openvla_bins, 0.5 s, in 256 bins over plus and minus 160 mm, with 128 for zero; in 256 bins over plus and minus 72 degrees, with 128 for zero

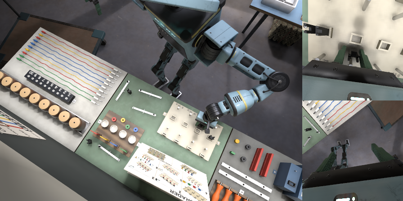R -310 -505 927, 0 31 95, -66 -72 24, 110. L 308 159 1083, -9 49 87, -88 -45 16, 40. Base. Camera 1107, 0 -31 -95

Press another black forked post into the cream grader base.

128 128 128 128 128 128 255 128 114 88 146 137 126 92 128 128 128
